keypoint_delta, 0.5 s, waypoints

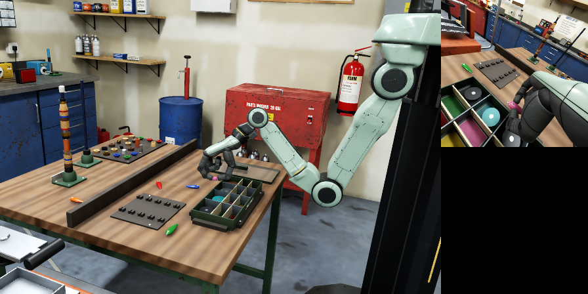R 6 496 1119, -5 97 -22, -100 -3 7, 4, tips 23 39 128, 25 71 130, 8 54 76, -13 52 67. Base. Camera 562, 2 32 95, 100 -5 0

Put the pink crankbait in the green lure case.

R564525433469493478481493490t501506498i501494498m500500500r500500500 B500500500
